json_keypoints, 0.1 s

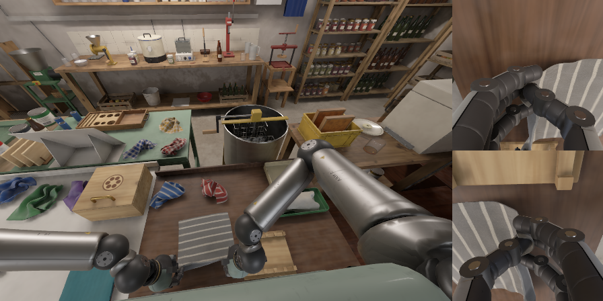R 216 -36 54, 7 20 -98, -100 -1 -8, 0, tips 0 -6 145, 23 -5 144, 0 10 149, -23 -5 144. L 212 172 58, 7 -21 -97, 100 0 7, 0, tips 0 4 144, 23 5 144, 0 -9 150, -23 4 144. Base. Camera 133 -7 776, 68 -8 -73, -11 -99 0
{"right": {"points": [207.4, -60.0, 171.2, 226.0, -35.7, 54.7, 206.0, -35.9, 53.2], "thumb": [0.0, -6.3, 144.9], "index": [23.0, -5.4, 143.9], "middle": [0.0, 10.2, 148.7], "ring": [-23.0, -5.0, 144.0]}, "left": {"points": [203.8, 197.5, 175.2, 222.2, 171.9, 58.9, 202.2, 171.8, 57.5], "thumb": [0.0, 4.2, 143.6], "index": [23.0, 5.5, 143.8], "middle": [0.0, -9.1, 150.1], "ring": [-23.0, 3.8, 144.4]}, "base": [0.0, 0.0, 0.000]}

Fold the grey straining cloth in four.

{"right": {"points": [222.1, -58.5, 181.2, 237.3, -34.4, 64.2, 217.3, -34.8, 63.2], "thumb": [0.0, 4.4, 140.0], "index": [23.0, -5.0, 143.9], "middle": [0.0, -1.1, 144.3], "ring": [-23.0, -5.4, 144.3]}, "left": {"points": [215.9, 197.7, 185.1, 231.4, 172.5, 68.3, 211.4, 172.2, 67.5], "thumb": [0.0, -3.0, 140.1], "index": [23.0, 4.7, 144.1], "middle": [0.0, 5.0, 144.2], "ring": [-23.0, 4.0, 144.2]}, "base": [0.2, -0.1, 0.000]}
